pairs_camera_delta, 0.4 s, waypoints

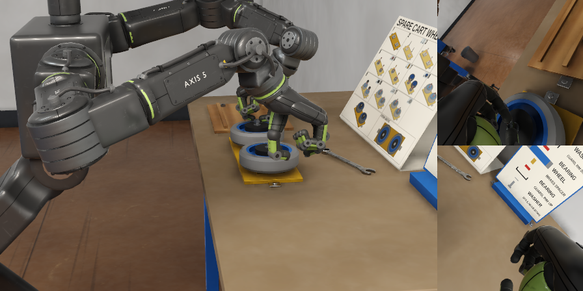R 131 25 1175, 1 95 31, 93 -12 34, 13, tips 18 27 107, 17 67 107, 7 43 74, -10 40 66, -22 39 59. L 87 -51 1637, 1 95 31, 91 12 -40, 2, tips 18 -34 106, 18 -58 108, 7 -45 63, -10 -42 56, -22 -42 51. Base. Camera 508, -2 -95 -31

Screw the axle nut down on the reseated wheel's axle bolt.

R: position x=+0 y=+0 z=+0 grip=+1 thumb thumb_x=-1 thumb_y=+0 thumb_z=-1 index index_x=+0 index_y=+0 index_z=+0 middle middle_x=+0 middle_y=+0 middle_z=+0 ring ring_x=+0 ring_y=+0 ring_z=+0 little little_x=+0 little_y=+0 little_z=+0 | L: position x=+1 y=+1 z=+0 rotation rx=+0.3 ry=-8.3 rz=-2.9 grip=+4 thumb thumb_x=+0 thumb_y=+3 thumb_z=+0 index index_x=+0 index_y=-3 index_z=+0 middle middle_x=+0 middle_y=+0 middle_z=+0 ring ring_x=+0 ring_y=+1 ring_z=+0 little little_x=+0 little_y=+0 little_z=+0 | base forward=+0 left=+0 turn_left=+0.0
